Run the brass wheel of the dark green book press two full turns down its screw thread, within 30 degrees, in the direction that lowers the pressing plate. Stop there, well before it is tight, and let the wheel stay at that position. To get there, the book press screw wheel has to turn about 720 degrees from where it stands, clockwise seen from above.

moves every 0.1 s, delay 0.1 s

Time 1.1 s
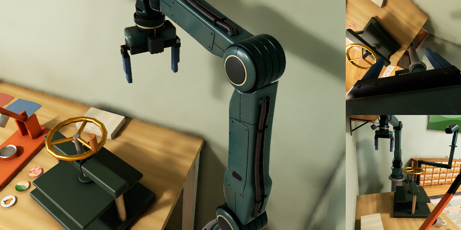C541 R485618422500600500592500538110

hold
R496500496502497501500
R490500490505494504500
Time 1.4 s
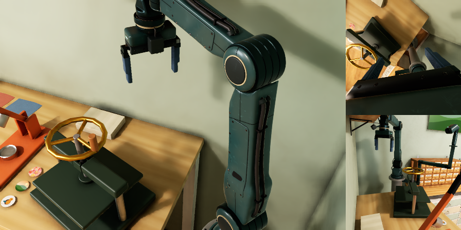C541 R485618421499600501592500539110

R483500482508489506500
R478501476510486507500
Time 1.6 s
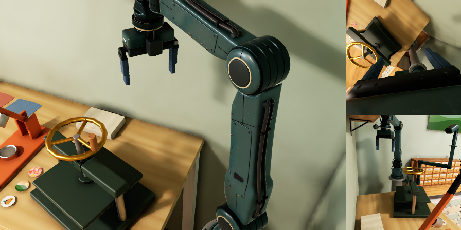C541 R482618418496600506589501545110

R475502472510484507500
R474502471509484507500
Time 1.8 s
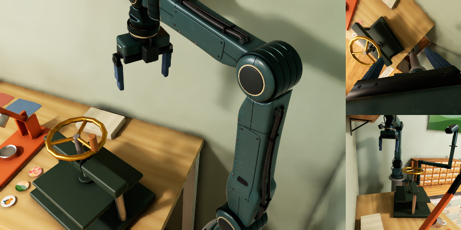C541 R478618413490599512584502554110

R474503471508484508500
R473504471508484508500
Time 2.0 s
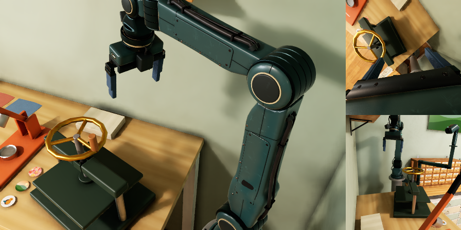C541 R473618408484598516578502563110

R474506471507483508500
R474507471507483507500
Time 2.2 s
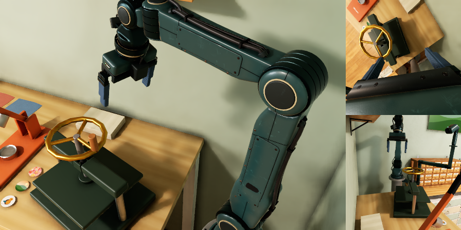C541 R468620402478596519571502571110

R475508471506484507500
R474510470505484507500
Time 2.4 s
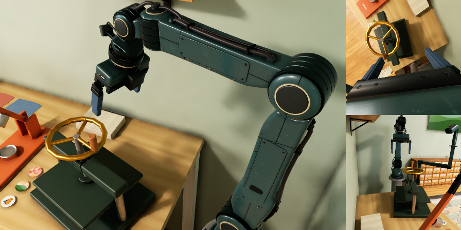C541 R463621397472594520562502578110

R475512471505484506500
R476515472504485505500
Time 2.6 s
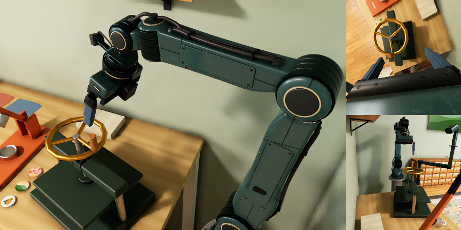C541 R458623391466592520554502584110

R480515476504487505500
R484514480503489505500
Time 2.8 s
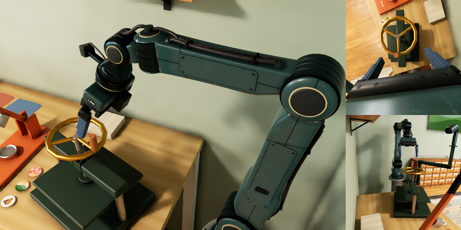C541 R454626387461590519546501589110

R490509487503493504500
R495505494
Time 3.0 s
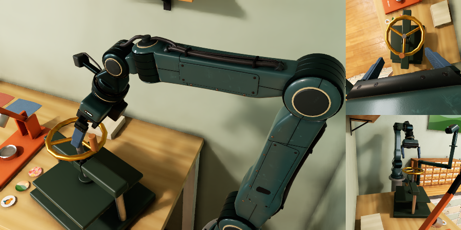C541 R452628384458589519541500591110

hold
hold
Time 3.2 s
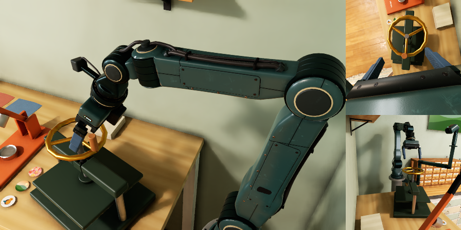C541 R451629383457588519540500592110

R500502500500500500460
R500512501500500500460
R500523501500500500460
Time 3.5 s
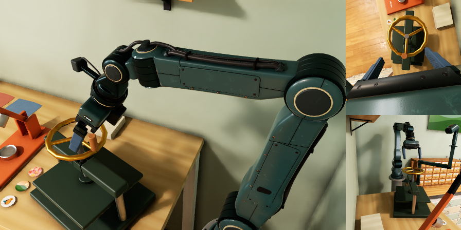C541 R451629383457588519540500592108

R500529501500500500460
R500527500500500500460
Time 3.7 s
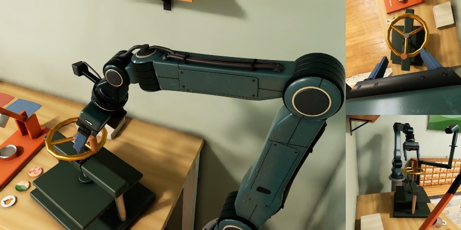C541 R451634383457588519540500592070

R500520500500500500460
R500513500500500500460
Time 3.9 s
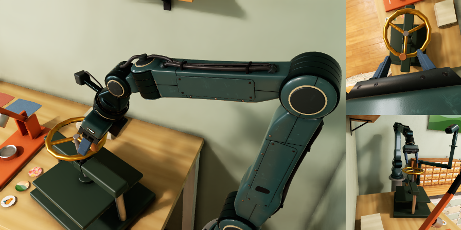C541 R451640383457588519540500592049

R501506500500500500460
R501502500500500500470
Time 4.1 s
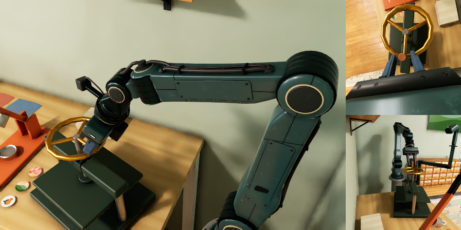C541 R451641384457588519540500592020

hold
hold
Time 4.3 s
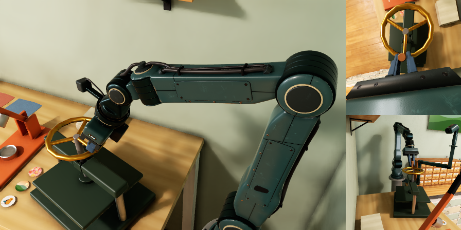C541 R451641384457588519540500592017

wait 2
R496500495500498500500
R490501489500497500500
R480501484500494500500
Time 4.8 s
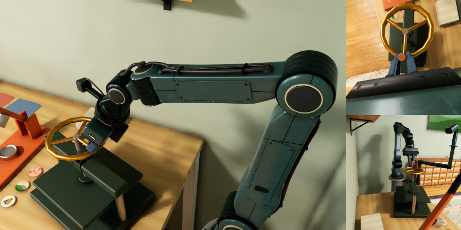C541 R450641383457588519541500591017

R471501482500491500500
R464501487500491500500
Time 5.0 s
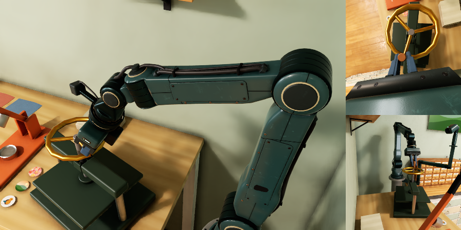C541 R446642379456588517536500593017

R459501495500493500500
R456501502500495501500
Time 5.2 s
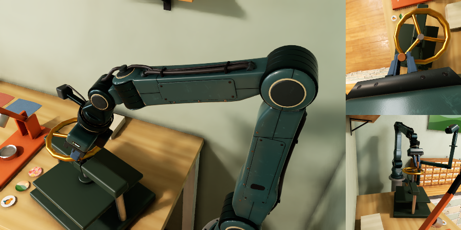C541 R439642377456589515532500595018

R457501509
R459501517500500501500
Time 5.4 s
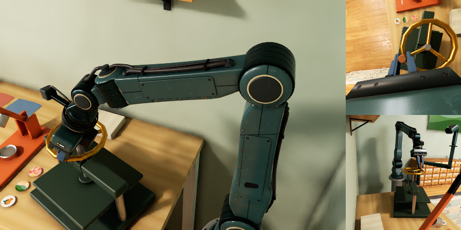C541 R432642378456589514530500595018

R461501524500502501500
R466501533500505501500
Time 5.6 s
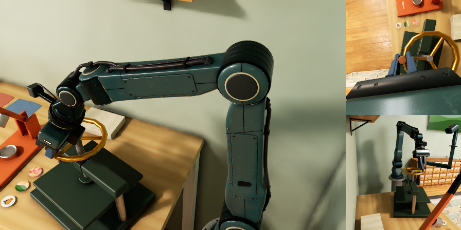C541 R424642382456589514531500595018

R471501541500507501500
R482502548500508501500
